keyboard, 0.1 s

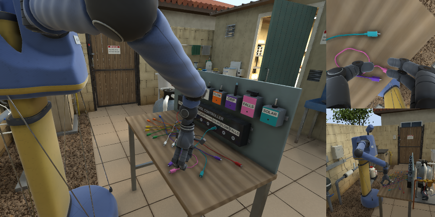R 110 497 641, 0 100 0, -53 0 -85, 30, tips 0 -27 159, 15 25 160, -15 25 160. Base. Camera 550, 1 33 94, 100 -2 0

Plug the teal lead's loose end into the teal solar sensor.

> d3 r1 w1 e8
